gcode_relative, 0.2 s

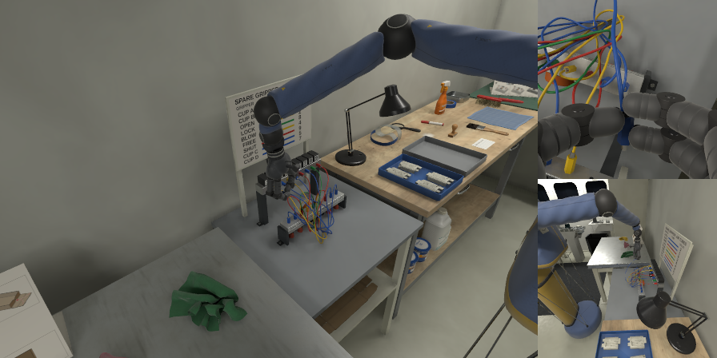R 856 13 250, -4 -16 -99, -14 98 -15, 0, tips 0 -14 159, 15 5 160, -15 12 161. Base. Camera 176 684 941, 63 -55 -54, -69 -72 -7

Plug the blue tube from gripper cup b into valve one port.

G91 G1 X43.0 Y-17.6 Z-8.2 A-1.0 B-1.6 C-8.6 S0.4
